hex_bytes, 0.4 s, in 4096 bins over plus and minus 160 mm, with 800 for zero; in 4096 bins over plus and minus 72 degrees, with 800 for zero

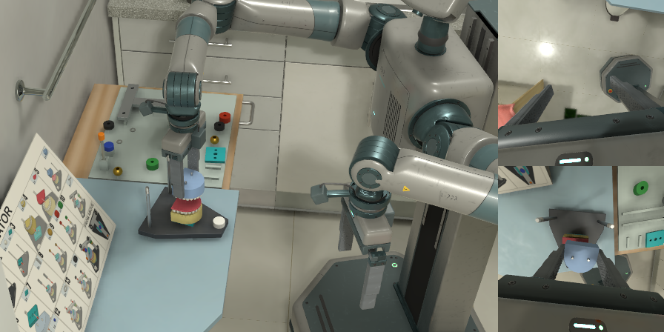R -108 1206 1343, 1 100 1, 37 -1 93, 67. L 224 1066 953, 0 100 0, -19 0 98, 128. Base. Camera 1319, 2 65 76, 100 -3 0

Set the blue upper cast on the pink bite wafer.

7F77A284D8008017D88D77FF8047FE800800800000800800800
